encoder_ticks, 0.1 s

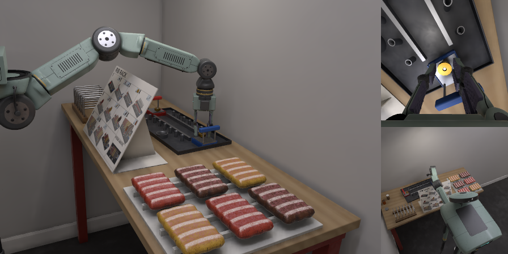R joints -15 125 144 61 30 73 -84, 874 -29 41, 0 0 -100, 91 -41 0, 35. Torso joints 613. Base. Camera 272 -1135 505, 42 84 -34, 90 -43 5
1876,3470,3683,2739,2394,2874,1096,35,613,0,0,2048

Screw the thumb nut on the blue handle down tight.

1878,3470,3687,2739,2392,2873,830,35,613,0,0,2048
